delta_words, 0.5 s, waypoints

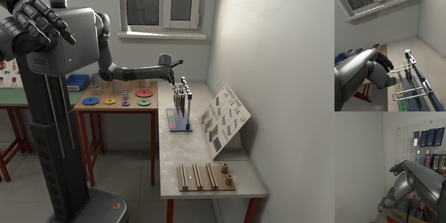R -233 101 552, 74 65 -15, 16 -39 -91, 96, tips 17 -13 122, 29 106 123, 6 107 125, -18 107 121. L 49 521 1391, 33 93 16, 28 7 -96, 25, tips 17 -26 123, 25 -68 125, 6 -67 125, -13 -41 67. Base. Camera 772, 1 47 88, 100 -3 0

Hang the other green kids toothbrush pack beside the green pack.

R right 1 near 1 L left 3 down 6 away 27 tipaway 0 close 1t500500500i500500500m500500500r500500499 B500500500
